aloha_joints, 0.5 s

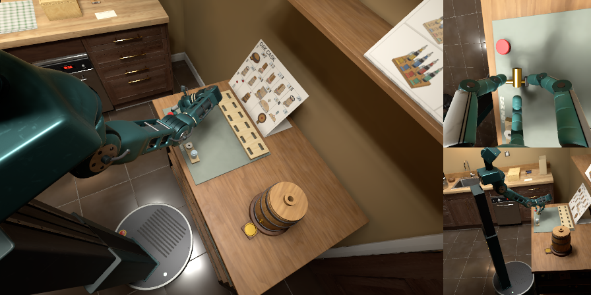R joints -5 39 49 54 -110 72, 510 164 57, -14 26 -96, 51 -81 -30, 44, tips 0 -30 152, 26 15 152, -26 15 152. Torso joints 812. Base. Camera 51 -300 925, 45 22 -86, 60 -79 12
[-0.092, 0.674, 0.861, 0.939, -1.927, 1.265, 0.29, 0.000, -0.030, 0.152, 0.026, 0.015, 0.152, -0.026, 0.015, 0.152, 0.812, 0.000, 0.000, 0.000]

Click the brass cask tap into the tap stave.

[-0.102, 0.681, 0.848, 0.933, -1.924, 1.260, 0.30, 0.000, -0.030, 0.152, 0.026, 0.015, 0.152, -0.026, 0.015, 0.152, 0.812, 0.000, 0.000, 0.000]
